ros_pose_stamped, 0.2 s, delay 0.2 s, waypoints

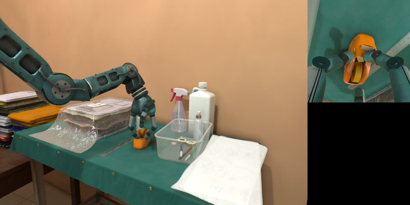R 595 -142 48, 10 12 -99, -15 98 11, 64, tips 0 -19 154, 16 9 153, -72 42 152. Camera -76 -643 351, 81 54 -21, 55 -83 0
pose: {position: {x: 0.5950, y: -0.1418, z: 0.0483}, orientation: {x: -0.070, y: 0.994, z: 0.058, w: 0.053}}
gripper: {position: 0.0641}
thumb: {thumb_x: 0.0000, thumb_y: -0.0193, thumb_z: 0.1539}
index: {index_x: 0.0157, index_y: 0.0091, index_z: 0.1528}
middle: {middle_x: -0.0725, middle_y: 0.0418, middle_z: 0.1523}

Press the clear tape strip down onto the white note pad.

pose: {position: {x: 0.5932, y: -0.1416, z: 0.0459}, orientation: {x: -0.071, y: 0.994, z: 0.059, w: 0.051}}
gripper: {position: 0.0622}
thumb: {thumb_x: 0.0000, thumb_y: -0.0157, thumb_z: 0.1528}
index: {index_x: 0.0159, index_y: 0.0093, index_z: 0.1527}
middle: {middle_x: -0.0728, middle_y: 0.0421, middle_z: 0.1522}
